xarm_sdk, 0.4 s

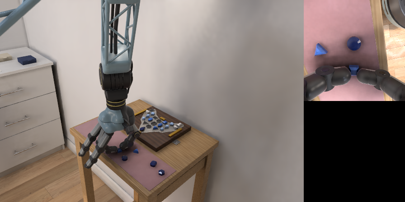R 622 82 890, 0 0 -100, -92 39 -1, 8, tips 0 -17 158, 30 114 166, 0 14 160, -30 117 163. Camera 155 -405 1449, 70 53 -48, 61 -79 3
arm.set_servo_cartesian([621.8, 81.6, 890.5, -179.7, 0.0, -112.9])
arm.set_gripper_position(43)
arm.move_thumb(0.0, -17.4, 158.0)
arm.move_index(30.3, 114.1, 165.8)
arm.move_middle(0.0, 13.6, 159.7)
arm.move_ring(-30.3, 117.1, 163.1)

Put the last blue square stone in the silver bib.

arm.set_servo_cartesian([661.5, 84.2, 921.2, -179.6, 0.0, -125.7])
arm.set_gripper_position(31)
arm.move_thumb(0.0, -16.4, 157.3)
arm.move_index(30.3, 119.1, 161.8)
arm.move_middle(0.0, 12.2, 158.8)
arm.move_ring(-30.3, 116.6, 163.4)
